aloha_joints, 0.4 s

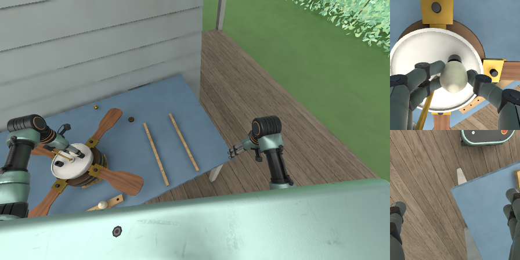R joints -9 10 119 10 -109 -85, 358 -270 246, 0 0 -100, 0 100 0, 126, tips 0 -75 146, 12 74 147, -12 74 147. L joints 12 42 73 41 -89 52, 455 537 232, 0 0 -100, -45 -89 0, 26, tips 0 22 145, 12 -21 147, -12 -21 146. Torso joints 931. Base. Camera 119 -6 916, 50 -5 -87, -10 -99 0
[0.206, 0.741, 1.272, 0.719, -1.551, 0.908, 0.20, 0.000, 0.022, 0.145, 0.012, -0.021, 0.147, -0.012, -0.021, 0.146, -0.159, 0.170, 2.075, 0.178, -1.910, -1.484, 1.00, 0.000, -0.075, 0.146, 0.012, 0.074, 0.147, -0.012, 0.074, 0.147, 0.931, 0.000, 0.000, 0.000]

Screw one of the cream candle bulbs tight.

[0.207, 0.742, 1.266, 0.722, -1.549, 0.123, 0.09, 0.000, 0.006, 0.140, 0.012, -0.009, 0.142, -0.012, -0.011, 0.143, -0.158, 0.169, 2.075, 0.177, -1.910, -1.485, 1.00, 0.000, -0.075, 0.146, 0.012, 0.074, 0.147, -0.012, 0.074, 0.147, 0.931, 0.000, 0.000, 0.000]
